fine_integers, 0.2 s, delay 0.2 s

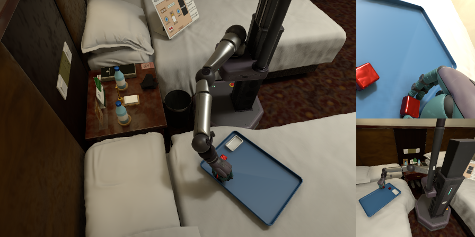R 248 681 550, 5 14 -99, -90 43 1, 31, tips 15 21 124, 24 65 126, 6 70 126, -10 40 66, -21 39 60. Base. Camera 476 1063 1546, -5 -59 -80, -100 10 -1
24822,68116,55021,-16093,25566,1351,3137,1492,2104,12398,2369,6499,12564,607,6984,12553,-964,4005,6645,-2128,3921,5971,0,0,0

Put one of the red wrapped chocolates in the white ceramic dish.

24831,68114,55015,-16091,25567,1348,1386,1588,2979,12292,2375,6269,12472,607,6567,12452,-964,4005,6345,-2032,3922,5656,5,-2,0
